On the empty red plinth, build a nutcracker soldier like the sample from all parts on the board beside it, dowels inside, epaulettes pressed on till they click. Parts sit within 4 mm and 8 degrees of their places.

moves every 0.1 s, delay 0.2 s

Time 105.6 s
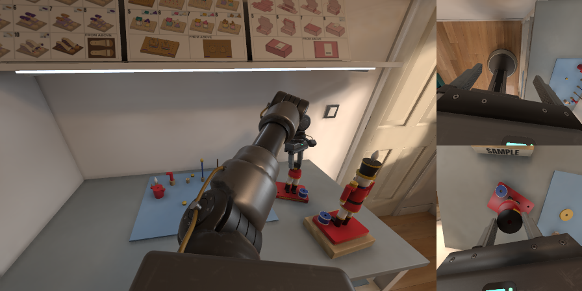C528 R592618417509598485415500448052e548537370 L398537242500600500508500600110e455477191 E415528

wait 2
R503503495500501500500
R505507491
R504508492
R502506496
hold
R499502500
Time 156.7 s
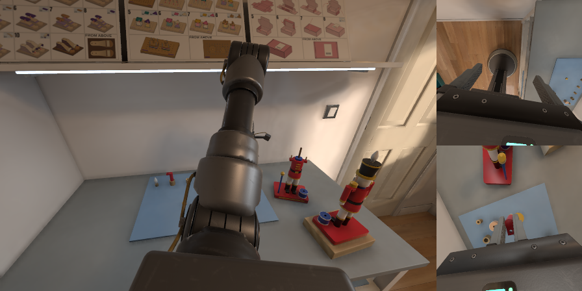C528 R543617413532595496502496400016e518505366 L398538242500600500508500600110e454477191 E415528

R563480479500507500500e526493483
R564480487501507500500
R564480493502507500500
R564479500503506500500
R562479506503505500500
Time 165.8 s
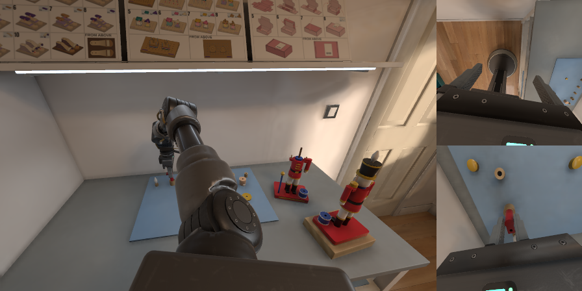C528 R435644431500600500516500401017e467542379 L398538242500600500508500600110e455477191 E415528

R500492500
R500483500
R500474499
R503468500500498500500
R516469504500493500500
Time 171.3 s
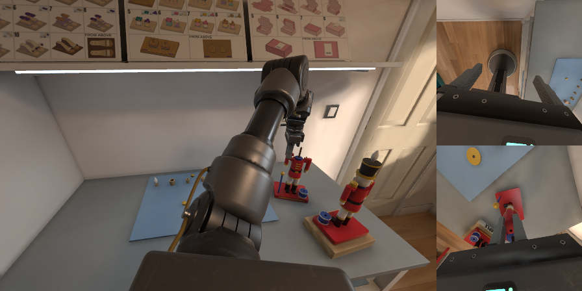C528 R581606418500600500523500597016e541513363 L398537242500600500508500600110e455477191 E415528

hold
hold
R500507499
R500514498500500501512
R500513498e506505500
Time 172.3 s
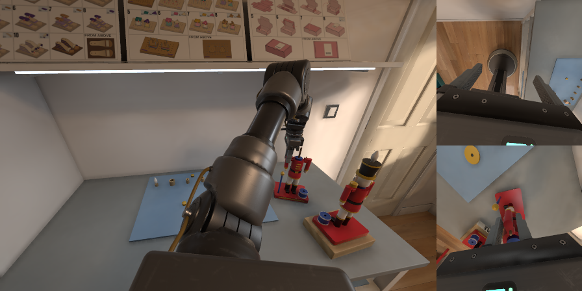C528 R581610418499600500523500597028e543515363 L398538242500600500508500600110e454477191 E415528

R498475500
R493474499500501500500
R477484499500504500500
R459498498500506500503
R445510497499508500500
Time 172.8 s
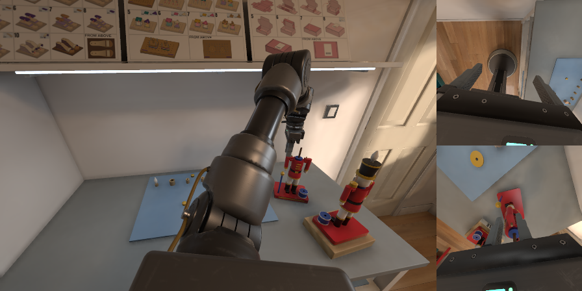C528 R579600418500600500524500597028e540511361 L398538242500600500508500600110e454477191 E415528

R438515495499510500500
R434518492499513501500
R434519489500515501500
R433520486500516501500
R433522484500517500503
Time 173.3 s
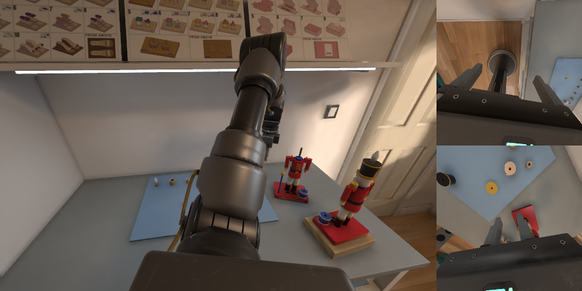C528 R550607415500600499541501591031e526502362 L398538242500600500508500600110e455477191 E415528

R435524484499519500500
R436527484499520500505
R437528485500520501500
R437530485500520501500
R438530485500520500500
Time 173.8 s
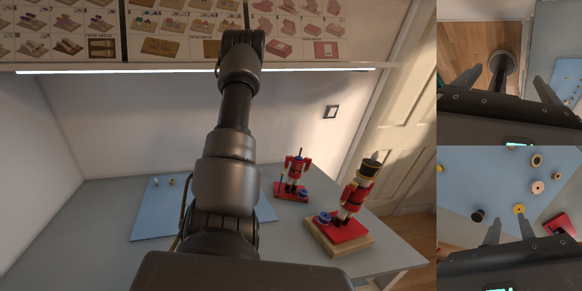C528 R517619407500600499568501574036e513500363 L398538242500600500508500600110e455477191 E415528

R437530486500520500500
R436529487501519500500
R436529488501519500500
R438527488501516500500
R440526489500514501500
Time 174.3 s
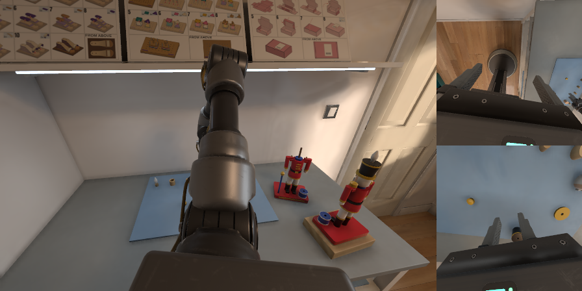C528 R485634400500600500588500547036e503508371 L398538242500600500508500600110e455477191 E415528

R447524491500511501500
R457523493500508500500
R472521495501505500500
R486518497
R495512499500501501500
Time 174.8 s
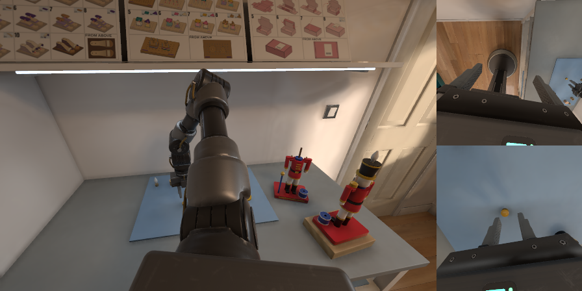C528 R459647396500600500596500528036e492524379 L398538242500600500508500600110e455477191 E415528

R498506499
R500502499
hold
R500500500
hold
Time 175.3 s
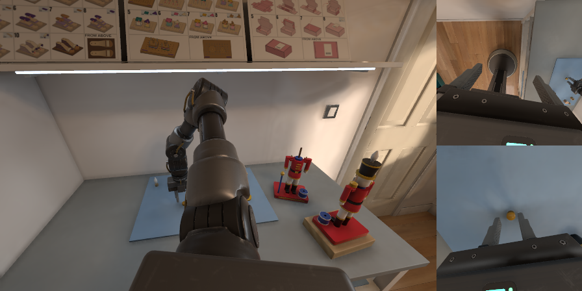C528 R457652395500600500597500526036e490530382 L398538242500600500508500600110e454477191 E415528

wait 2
R501507499
R502514499
R503516499
R502513499500500500464
R501507499
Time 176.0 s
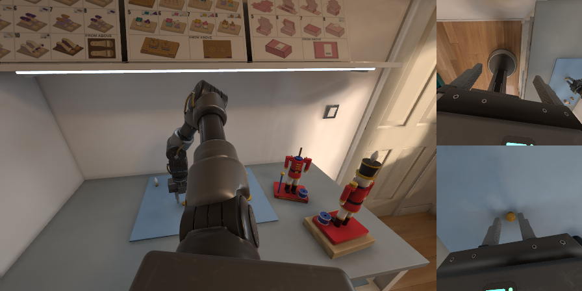C528 R457654395500600500597500526036e490532383 L398538242500600500508500600110e454477191 E415528

hold
hold
R500498500
R500490500
R501481501
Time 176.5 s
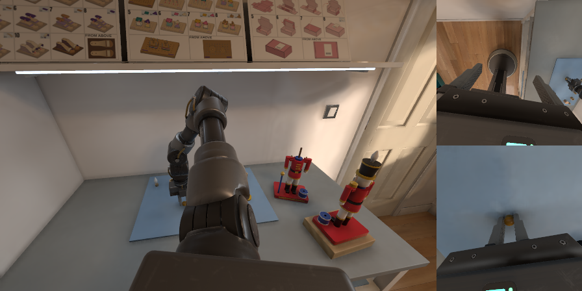C528 R458658395500600500597500526020e491536383 L398538242500600500508500600110e454477191 E415528

R507472505500502500500
R515468511500505500500
R526468521500509500500
R537472528500511499500e516474489
R547474533500514499500e519478490
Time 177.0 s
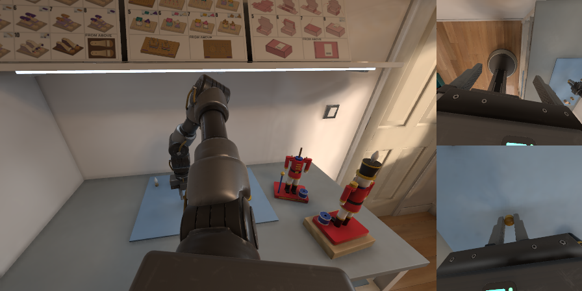C528 R460650396500600500597500524020e493526380 L398538242500600500508500600110e455477191 E415528

R552476533500517500500e523482491
R556476531500519500500
R558477527499520499500
R561477525499522499500
R562478523500524499500
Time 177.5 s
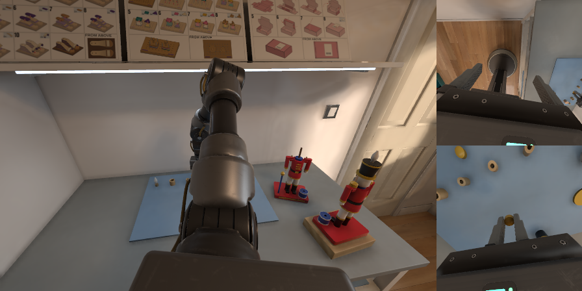C528 R483635412500600500600500497020e504515375 L398538242500600500508500600110e454477191 E415528

R562479520500525499500
R562480518500526499500
R563481516500527499500
R565481515500528499500
R565481514500528500500
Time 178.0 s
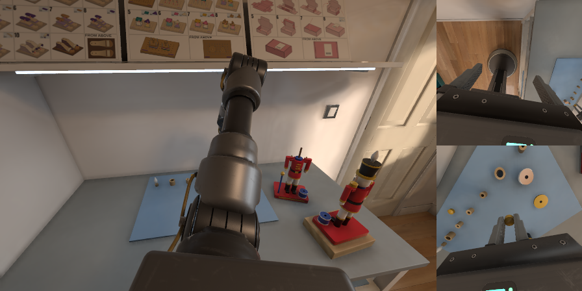C528 R511625423500600499592499461020e518512372 L398538242500600500508500600110e454477191 E415528

R566482512501527500500
R565482510501527499500
R565481507501526499500
R564480503500525499500
R564478499500524499500
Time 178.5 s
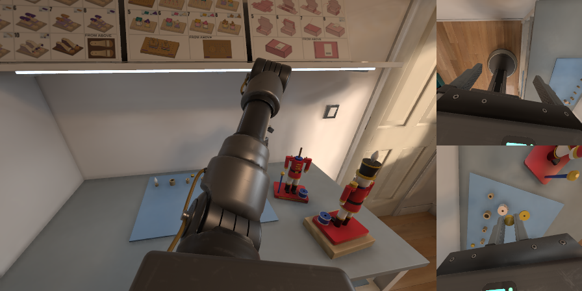C528 R547615431500600499560499420020e533516369 L398538242500600500508500600110e454477191 E415528

R563476494500523499500
R562474489501521500500
R556474484501518500500
R549476480500515500500
R541481480500511499500
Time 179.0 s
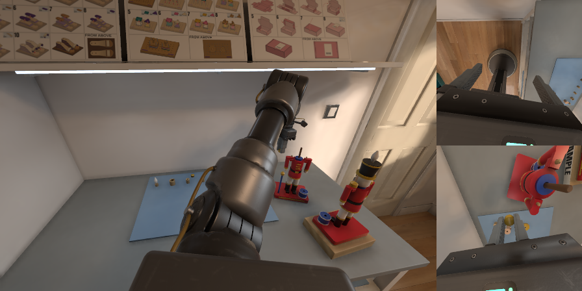C528 R576605430500600499525499403020e544522366 L398538242500600500508500600110e454477191 E415528

R533488482500508499500
R520500488500505500500
R509508495
R502510499
R500506500500500499500
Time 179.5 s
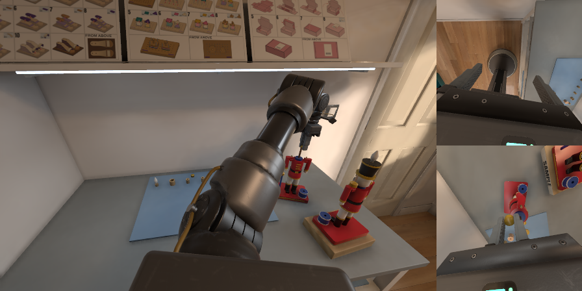C528 R598595421500600500504500400020e552524362 L398538242500600500508500600110e454477191 E415528

hold
hold
hold
hold
hold
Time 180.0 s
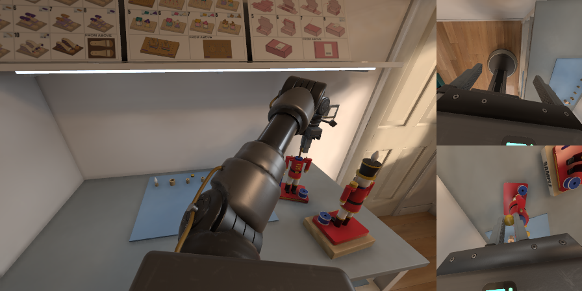C528 R599599421501600500503500400020e553525362 L398538242500600500508500600110e455477191 E415528

hold
hold
hold
R501501491
R503502484
R504501481500500501500
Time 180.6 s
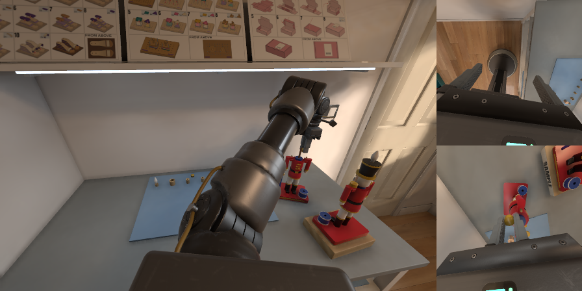C528 R599598421501600500503500400020e553525362 L398538242500600500508500600110e454477191 E415528

R503501484
R501504491
R500508497
R500510500499500500500
R500509500
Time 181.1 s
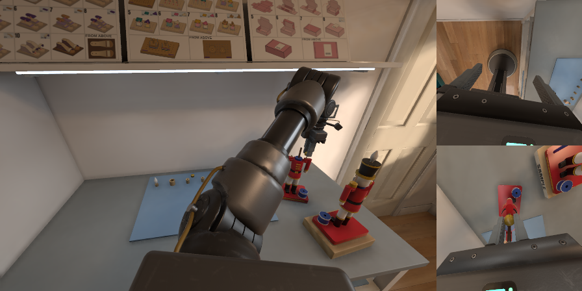C528 R600599414500600500503500400020e556520357 L398538242500600500508500600110e454477191 E415528

R500505500
hold
hold
hold
hold
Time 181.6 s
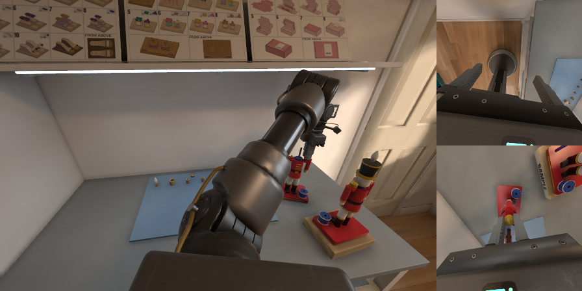C528 R600603413500600499503499400020e556522357 L398538242500600500508500600110e454477191 E415528

hold
R501502499
R501503499501500500510
R501503499501500500508
hold
hold
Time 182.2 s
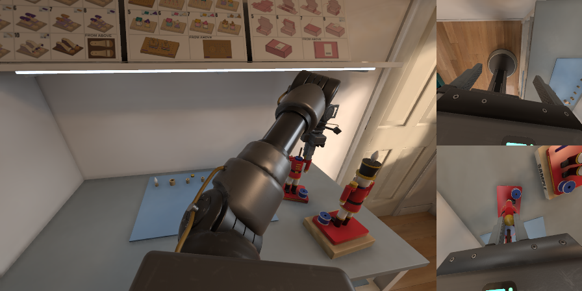C528 R600604413500600500503500400020e557522357 L398538242500600500508500600110e454477191 E415528

R499498500
R499491500
R499484499
R500487499
hold
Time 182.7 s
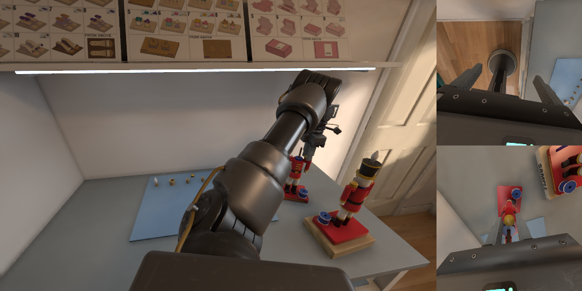C528 R600603413500600500503500400028e557521357 L398538242500600500508500600110e454477191 E415528

hold
hold
R500500500500500500472
hold
hold
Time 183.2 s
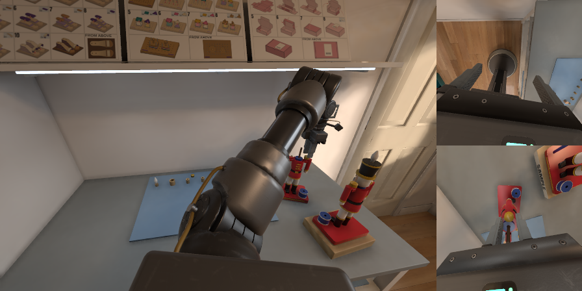C528 R600600413500600500503500400028e556520356 L398538242500600500508500600110e454477191 E415528

hold
hold
hold
R500501500
R500503500
R500505499
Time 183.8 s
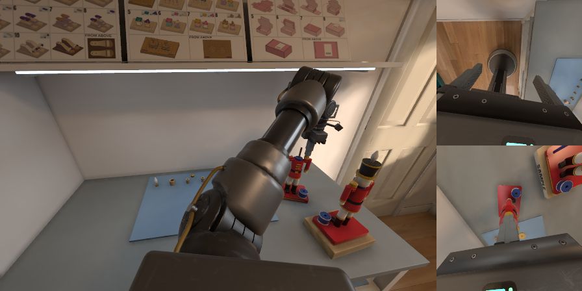C528 R600600413500600500503500400000e556520356 L398538242500600500508500600110e454477191 E415528

R500506499
R499508500
R499511501
R499512501
hold
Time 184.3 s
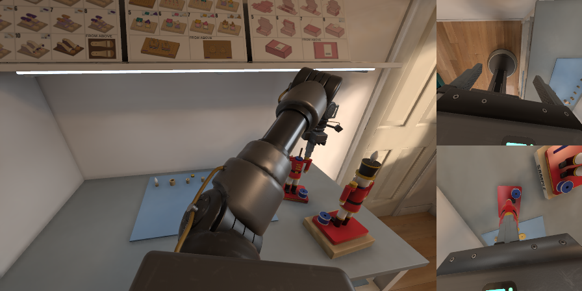C528 R601601413500600501502501400000e557521357 L398538242500600500508500600110e455477191 E415528

R498511502
hold
hold
R497508502
R497506502
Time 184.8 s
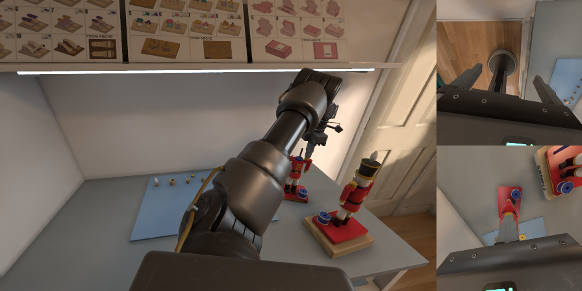C528 R601601413501600501502501400000e557521357 L398538242500600500508500600110e455477192 E415528

R498504502
R499502501
R499500501
R499498501
R500491500
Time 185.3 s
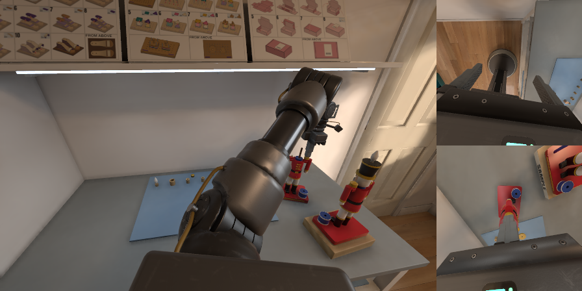C528 R601601413500600501503501400000e557520357 L398538242500600500508500600110e455477191 E415528

R501485501500499499510
R501483508500498499506
R500488518500496498508
R495503529500494497500
R488519536500493496503
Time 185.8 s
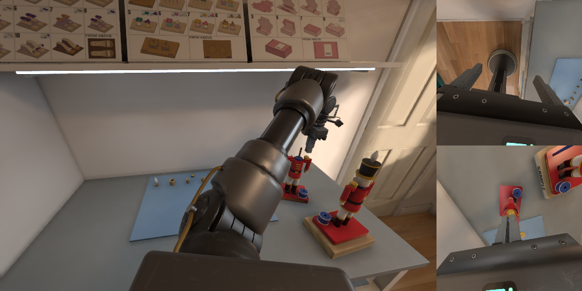C528 R601595416501600500505500400009e555520358 L398538242500600500508500600110e455477191 E415528

R476530538500491495500
R466533536501488493513
R457533532501486492500
R451532528502485491518
R447531526502484491500
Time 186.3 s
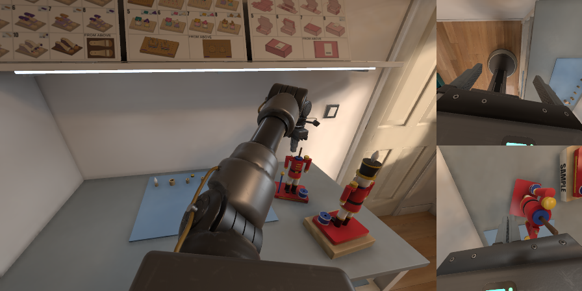C528 R592605431508600501518499402002e546530369 L398537242500600500508500600110e454477190 E415528

R445531525503484492507
R445530523503484492500
R443531521504484492505e465501512
R442530518504484493500
R441529516505484494505
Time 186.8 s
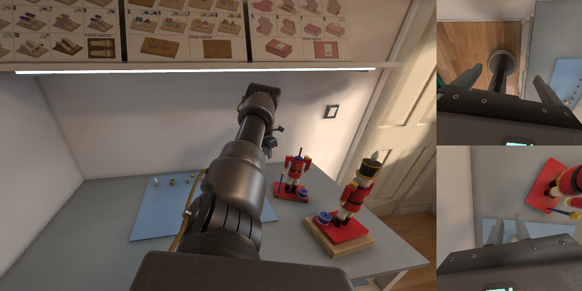C528 R563623445523597510547498412029e531531377 L398538242500600500508500600110e454477191 E415528

R440527515505485494500
R439526513505486494500
R437524510505487495500
R435521508505488496500
R433516505505489497500
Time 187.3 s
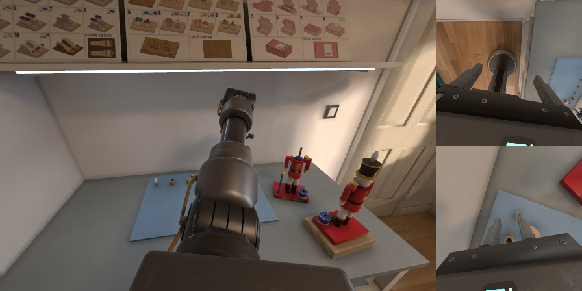C528 R533637453530592524568498426034e514535383 L398538242500600500508500600110e455477191 E415528

R433512502505490498500
R432507499504491498500
R431503497504492498500
R431500495504492499500
R432499494504493499500e496546504
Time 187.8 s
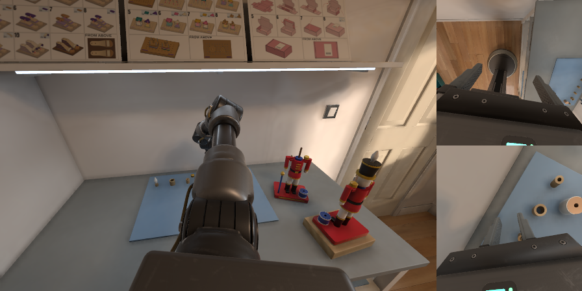C528 R499644455529588537580499440034e504543386 L398538242500600500508500600110e455477191 E415528

R438498494504495499500e498567504
R445501492502496500500e489574499
R455506493501496499500e478558495
R460511493e472539494
R472512495501498500500e480519496
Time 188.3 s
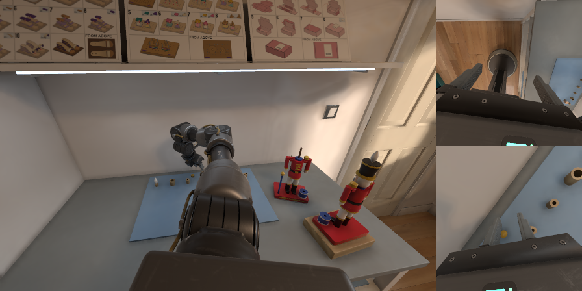C528 R469644451527586544585500448034e499568387 L398538242500600500508500600110e454477191 E415528

R486514497
R496511500
R500507500
R500503500
R500501500501500500500
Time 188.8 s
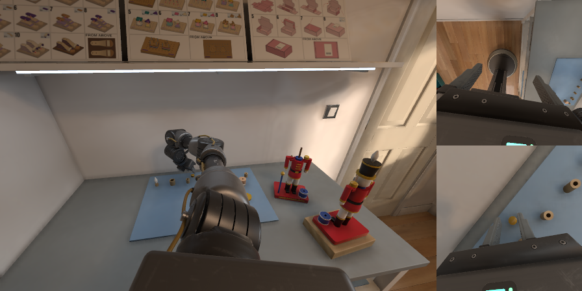C528 R460650450526585545587500450034e491580385 L398537242500600500508500600110e454477191 E415528

hold
R500499500
hold
hold
hold
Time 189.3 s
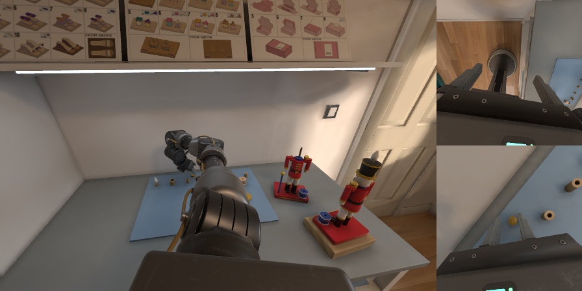C528 R460650450526585546587500450034e491580385 L398537242500600500508500600110e455477191 E415528

hold
R502501498
R504504497
R503509498
R501513499
R500513500
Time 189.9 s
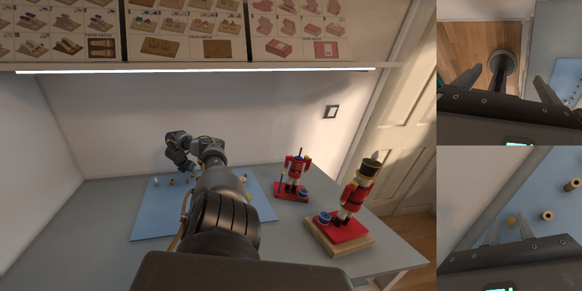C528 R461651449526585546587500450034e492580385 L398537242500600500508500600110e454477191 E415528

R500510500500500500465
R500506500
hold
hold
R500498500
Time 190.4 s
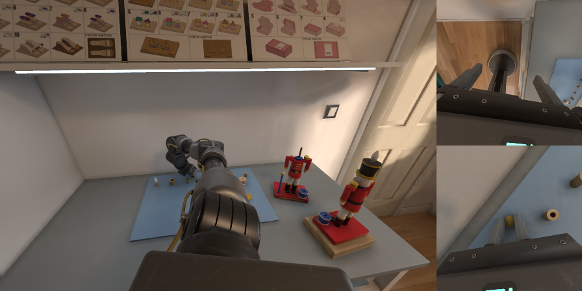C528 R461657449526585546587500450020e492582385 L398537242500600500508500600110e455477191 E415528

R500490500
R501481500
R508474501500501500500
R517474502500502500500
R531480504500504500500
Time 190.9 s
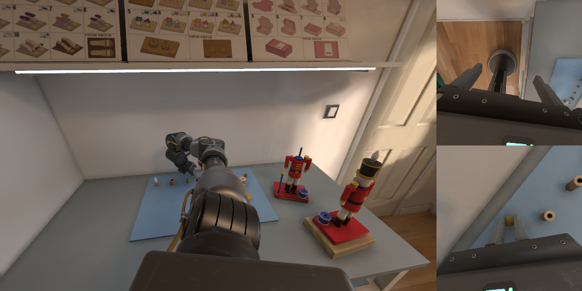C528 R461652449526585546587500450019e492581385 L398537242500600500508500600110e455477191 E415528

R542487506500506500500
R548491506500507500500
R550492504499507500500
R555490501499509500500
R560487499499511501500
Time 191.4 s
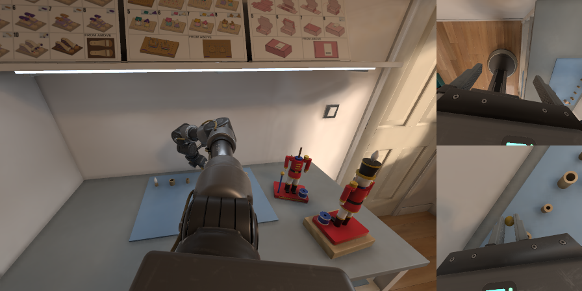C528 R479644452530584544582501443019e500562387 L398537242500600500508500600110e454477191 E415528

R563483496499513501500
R565479494499514500500
R565474490499515499500
R563471486500517500500
R562469483500518500500
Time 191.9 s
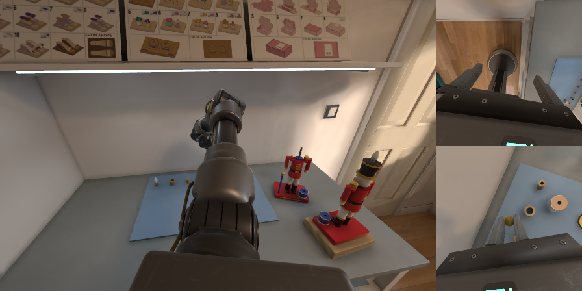C528 R510636451538585536568501427019e505538384 L398537242500600500508500600110e454477191 E415528

R561468480500518499500
R559468478499518499500
R559468475499519499500
R558468472500519500500
R556468468500518500500
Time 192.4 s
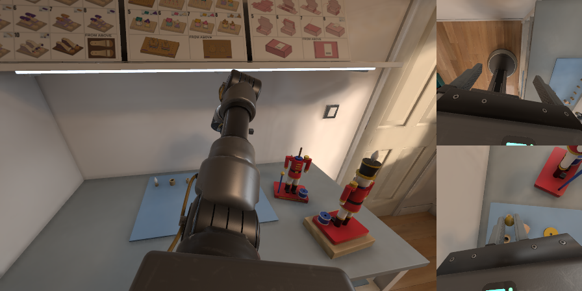C528 R541621442547585523542500409019e515524378 L398537242500600500508500600110e454477191 E415528

R554468466500517499500
R551467466499516499500
R545467468499514499500
R539467472500511500500
R532471477500508500500
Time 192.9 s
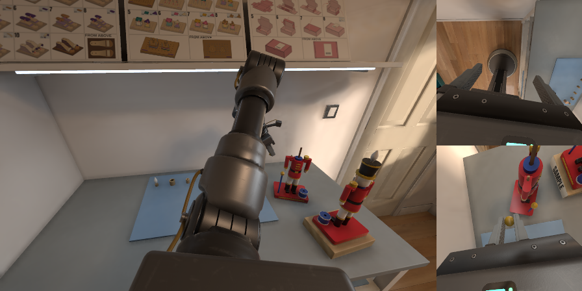C528 R568604426552585507514500401019e526512369 L398537242500600500508500600110e454477191 E415528

R526478482500506500500
R515493490
R506505496
R500509500
R499506501
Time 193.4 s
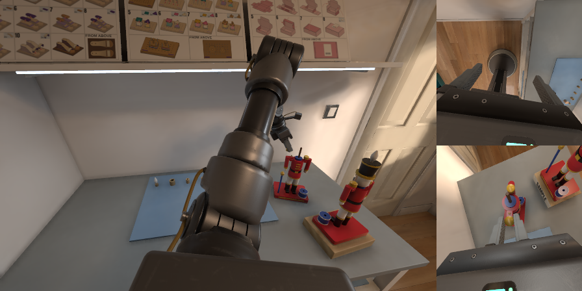C528 R580595417553585502503500400019e533505361 L398537242500600500508500600110e454477191 E415528

hold
R500500499
hold
hold
hold
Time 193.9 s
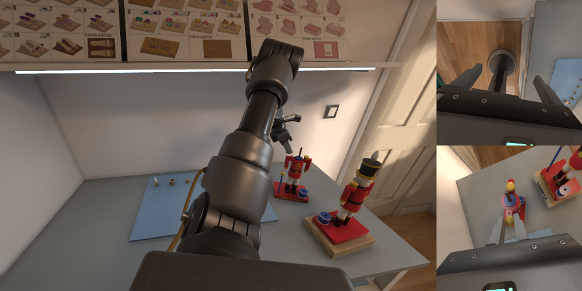C528 R580597417553585502503500400019e533506362 L398537242500600500508500600110e454477191 E415528

hold
hold
hold
R507501500
R512502501
R514502501
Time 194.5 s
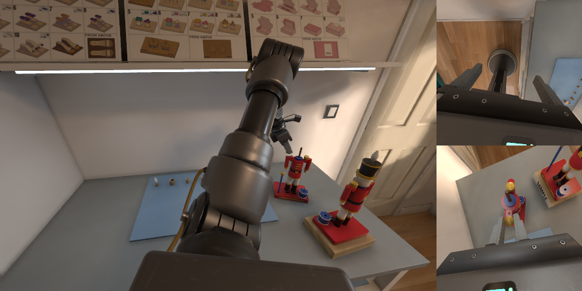C528 R580597417553585502503500400019e533506362 L398537242500600500508500600110e454477191 E415528

R512502501
R507504500
R502507500
R500508500
R499508500
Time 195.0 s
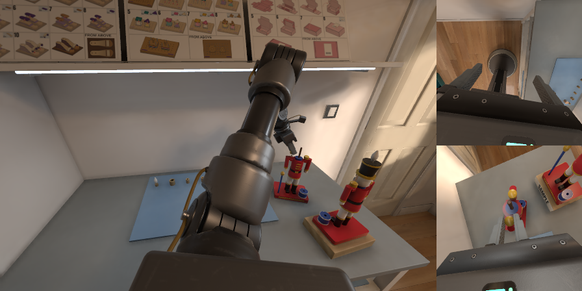C528 R586598417553585502503500400019e536508362 L398537242500600500508500600110e454477191 E415528

R500505500
hold
hold
hold
R500502498
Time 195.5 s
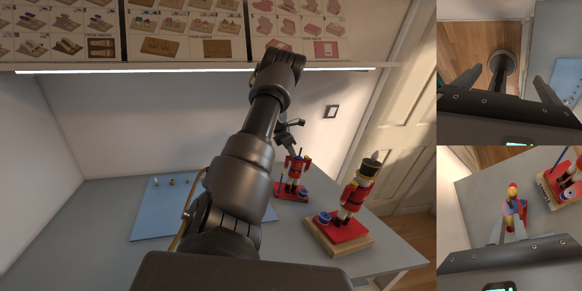C528 R586602417553585502503500400019e536510363 L398537242500600500508500600110e454477191 E415528

R500504498499500500510
R500503498499500500508
hold
hold
R501499500
R502492500
